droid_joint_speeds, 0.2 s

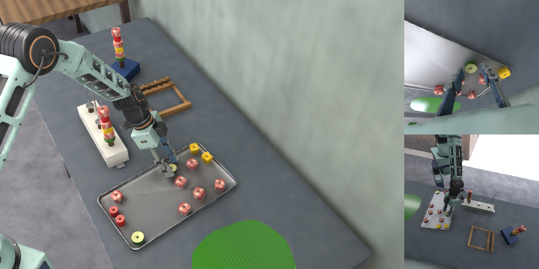R joints 2 51 -10 97 -29 29 97, 550 -197 37, 5 -38 -92, 99 16 -2, 48. Torso joints 376. Base. Camera -187 -550 1042, 65 22 -73, 33 -95 1

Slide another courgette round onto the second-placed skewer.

[0.00, 0.06, 0.01, -0.03, -0.04, -0.03, 0.06, 0.65, -0.003, 0.000, 0.000, 0.00]
